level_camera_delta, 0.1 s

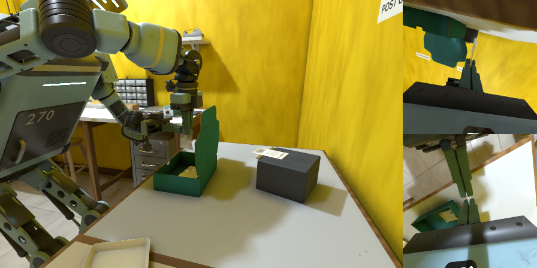R -44 177 695, 0 100 1, 53 -1 85, 2. L -74 178 714, 84 0 -54, 54 0 84, 2. Base. Camera 1028, 0 26 96, 100 0 0

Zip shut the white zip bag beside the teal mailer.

R513499491499501499503 L496500502500500500498 B500500500
